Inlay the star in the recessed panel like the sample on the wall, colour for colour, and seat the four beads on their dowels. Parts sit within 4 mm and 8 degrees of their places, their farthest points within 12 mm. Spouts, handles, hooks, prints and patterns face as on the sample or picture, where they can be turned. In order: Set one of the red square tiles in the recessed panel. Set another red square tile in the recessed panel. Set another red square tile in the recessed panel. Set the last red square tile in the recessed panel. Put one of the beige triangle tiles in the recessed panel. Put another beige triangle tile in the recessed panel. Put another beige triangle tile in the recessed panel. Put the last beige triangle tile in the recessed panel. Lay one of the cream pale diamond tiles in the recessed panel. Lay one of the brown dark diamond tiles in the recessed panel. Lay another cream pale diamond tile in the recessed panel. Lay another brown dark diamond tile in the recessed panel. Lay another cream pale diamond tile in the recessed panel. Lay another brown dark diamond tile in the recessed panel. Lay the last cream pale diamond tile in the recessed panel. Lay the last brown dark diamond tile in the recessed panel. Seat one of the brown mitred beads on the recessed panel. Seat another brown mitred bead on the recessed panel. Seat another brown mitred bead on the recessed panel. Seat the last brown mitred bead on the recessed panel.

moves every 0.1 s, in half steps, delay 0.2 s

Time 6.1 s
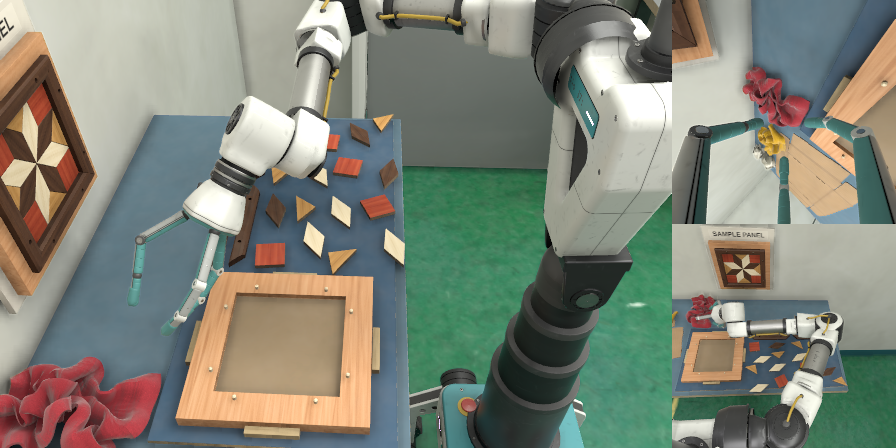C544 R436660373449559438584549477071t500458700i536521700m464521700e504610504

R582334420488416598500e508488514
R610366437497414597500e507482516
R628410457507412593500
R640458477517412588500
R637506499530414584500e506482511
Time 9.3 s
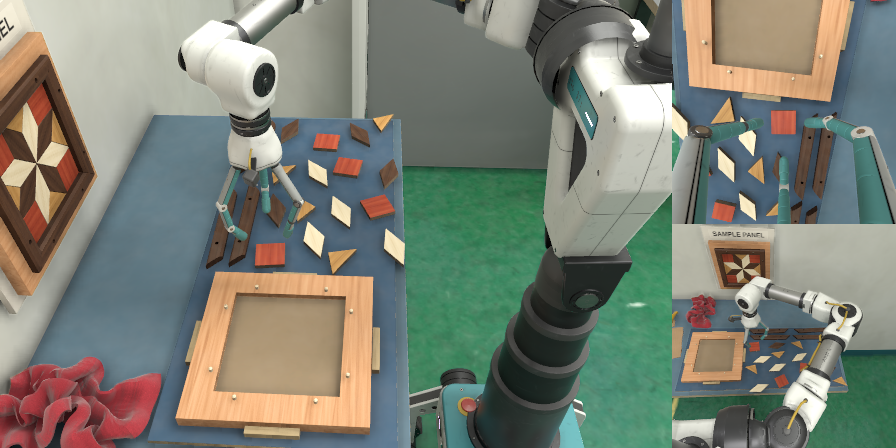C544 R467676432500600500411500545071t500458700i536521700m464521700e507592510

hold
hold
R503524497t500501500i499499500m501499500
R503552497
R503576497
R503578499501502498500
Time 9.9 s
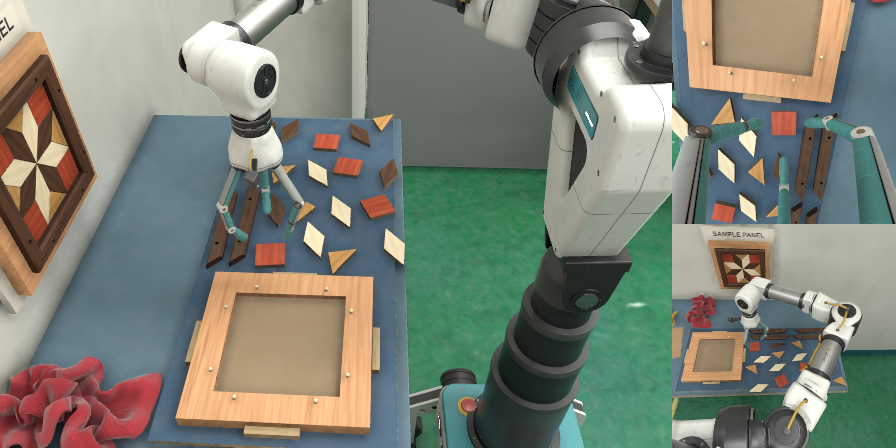C544 R467679432500600500411500545070t500459700i536521700m464521700e507593510

R503558499
hold
hold
hold
hold
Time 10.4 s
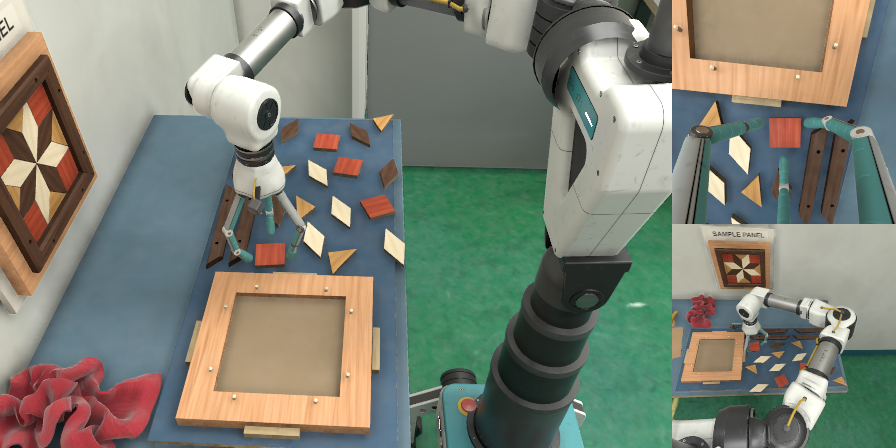C544 R467689432501600500411501546069t500459700i536520700m464520700e506599509

R499512497501500503500
R499524497501498503500
R499528497
R501520498
R501510498
hold
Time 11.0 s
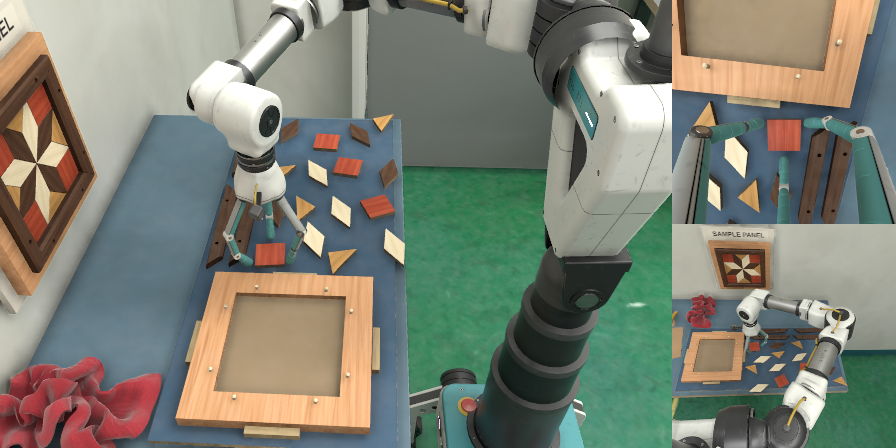C544 R467693432500600500411500546069t500459700i536520700m464520700e506600509

hold
Rt500503500i497498500m503498500
Rt500508500i492496500m508496500
Rt500501499i498499499m502499499
Rt500506499i492496498m507496498
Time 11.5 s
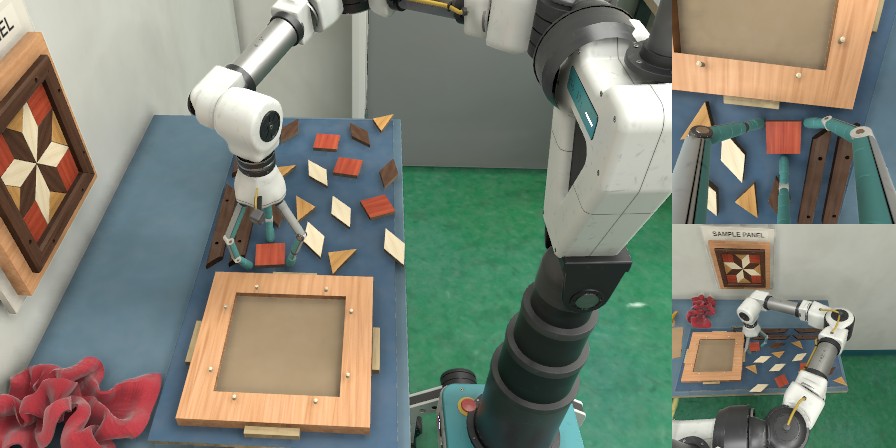C544 R467694432500600500411500545065t500461700i534520700m466519700e506601509

Rt500508499i490493498m510494498
Rt500508499
Ri491494498
Ri490494498
Rt500507499
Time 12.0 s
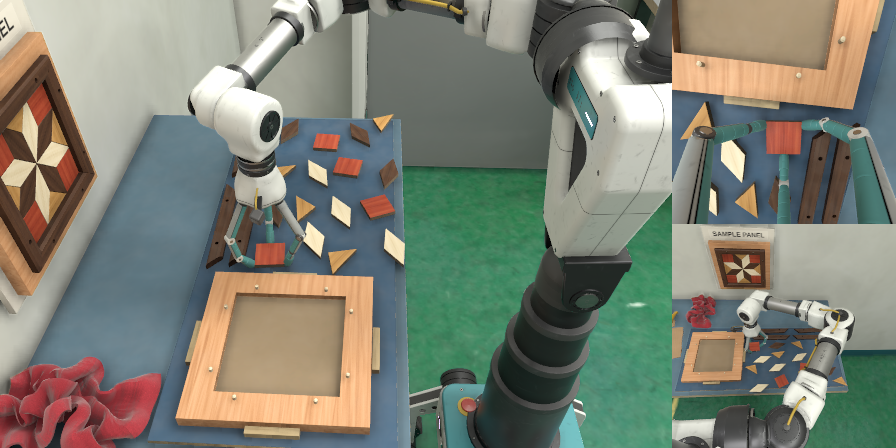C544 R467694432500600500411500545057t500464699i530518699m471517699e506601509

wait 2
R503480497
R501464496500502500500
R500448489499510502500
R499446480497520501500
R498450465497532501500
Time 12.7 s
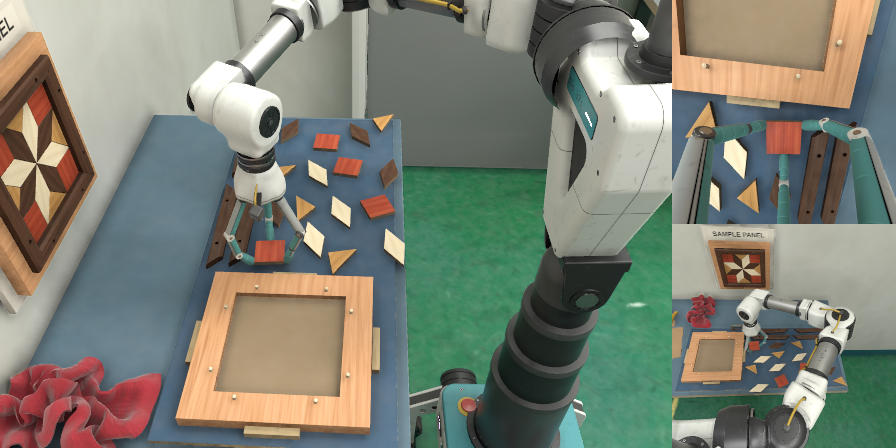C544 R467691432500600500411500546057t500464699i530518699m471517699e506600509

R496460449498540499500
R495474436498546499500
R494484431496548500500
R494492431496548500500i491493498m508496498
R496496432495548502500
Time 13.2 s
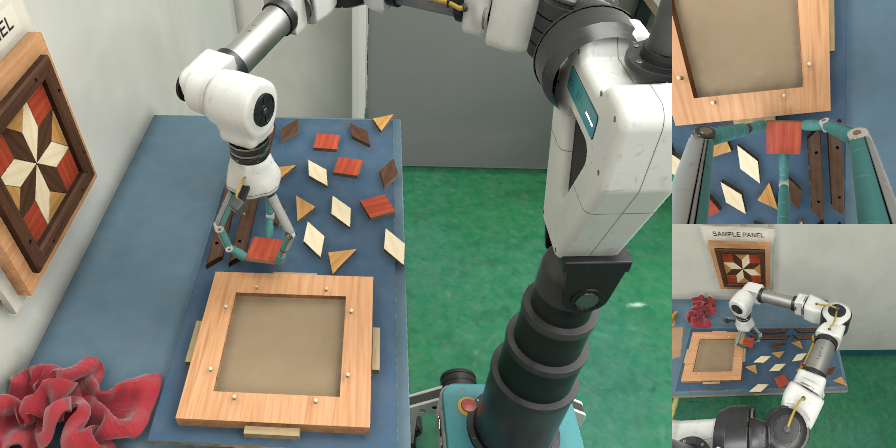C544 R466683422499600499427500568057t500464699i530518699m471517699e502597503

R494498431497550503500e476500452
R495498429497550503500e476498452
R495498429497550503500e476498450
R494500431497548503500
R494498431497548503500
